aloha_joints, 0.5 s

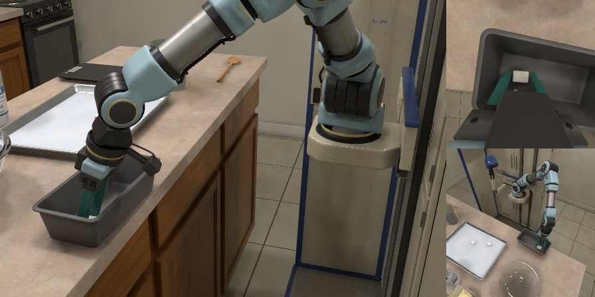R joints 10 42 -40 98 20 35 33, 601 -548 24, 2 -33 -94, -100 -6 0, 43. Torso joints 655. Camera 1266 -95 522, -87 -26 -43, -29 96 0
[0.171, 0.729, -0.703, 1.715, 0.341, 0.612, 0.576, 0.53, 0.655]

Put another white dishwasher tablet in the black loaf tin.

[0.148, 0.632, -0.762, 1.680, 0.278, 0.733, 0.580, 0.53, 0.655]
